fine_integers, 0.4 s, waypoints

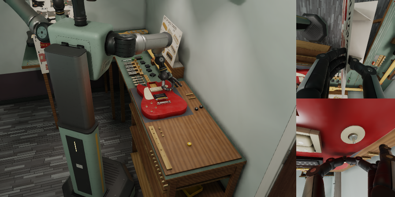R 495 -402 63, -30 -49 -82, 85 -53 1, 3, tips 0 -13 129, 23 88 140, 0 8 131, -23 88 140. L 434 415 401, 5 5 -100, 72 69 7, 0, tips 0 9 144, 23 -6 146, 0 -6 146, -23 -6 146. Base. Camera -1059 -747 1122, 77 26 -59, 33 -94 2
49493,-40216,6326,23976,13281,-7508,303,0,-1279,12917,2303,8794,14026,0,793,13096,-2303,8756,14015,43425,41456,40053,12109,28640,1054,0,0,901,14375,2303,-634,14566,0,-610,14558,-2303,-606,14562,0,0,0

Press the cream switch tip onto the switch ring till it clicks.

49477,-40238,6118,23977,13286,-7501,3,0,-1067,12805,2303,9004,13845,0,392,12890,-2303,9140,13784,43361,41394,40192,12107,28632,1096,0,0,-1273,13093,2303,676,13947,0,885,13761,-2303,715,13939,-6,-5,-1
